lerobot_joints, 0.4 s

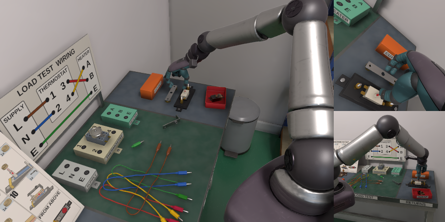R joints 41 57 40 77 -2 32 -57, 666 -87 63, 0 1 -100, 81 58 0, 42, tips 15 18 124, 24 75 125, 6 75 125, -10 40 66, -22 39 60. Torso joints 640. Camera -27 422 696, 62 -40 -67, -57 -82 -4
{"j1.pos": 41.1, "j2.pos": 56.8, "j3.pos": 39.6, "j4.pos": 76.9, "j5.pos": -1.6, "j6.pos": 32.2, "j7.pos": -57.2, "grip.pos": 44, "thumb_x.pos": 15.3, "thumb_y.pos": 18.3, "thumb_z.pos": 124.1, "index_x.pos": 23.5, "index_y.pos": 75.4, "index_z.pos": 125.1, "middle_x.pos": 6.1, "middle_y.pos": 75.1, "middle_z.pos": 125.3, "ring_x.pos": -9.8, "ring_y.pos": 40.2, "ring_z.pos": 65.9, "little_x.pos": -21.6, "little_y.pos": 39.1, "little_z.pos": 59.8, "t1.pos": 640.4}

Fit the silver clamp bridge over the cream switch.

{"j1.pos": 35.8, "j2.pos": 60.5, "j3.pos": 36.8, "j4.pos": 72.8, "j5.pos": -2.4, "j6.pos": 29.9, "j7.pos": -54.5, "grip.pos": 44, "thumb_x.pos": 15.3, "thumb_y.pos": 17.7, "thumb_z.pos": 124.1, "index_x.pos": 23.5, "index_y.pos": 75.7, "index_z.pos": 125.1, "middle_x.pos": 6.1, "middle_y.pos": 75.2, "middle_z.pos": 125.3, "ring_x.pos": -9.9, "ring_y.pos": 40.5, "ring_z.pos": 65.5, "little_x.pos": -21.2, "little_y.pos": 39.3, "little_z.pos": 59.1, "t1.pos": 640.4}
